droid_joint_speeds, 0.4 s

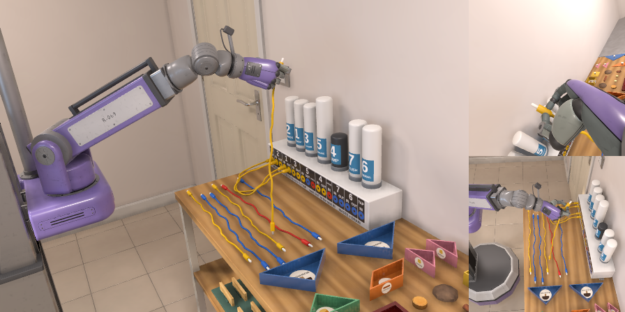R joints 33 114 17 29 -51 56, 647 -252 490, 81 48 -34, 45 -88 -15, 0, tips 18 36 106, 19 56 103, 7 32 70, -8 29 65, -17 31 57. Torso joints 707. Base. Camera -2 -1341 767, 37 85 -38, 89 -44 -11

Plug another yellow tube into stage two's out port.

[0.15, -0.14, 0.173, 0.96, -0.67, -1.01, 1.00, 0.000, 0.000, 0.000, 0.000, 0.000, 0.000, 0.000, 0.000, 0.000, 0.000, 0.000, 0.000, 0.000, 0.000, 0.000, 0.000, 0.000, 0.000, 0.000]
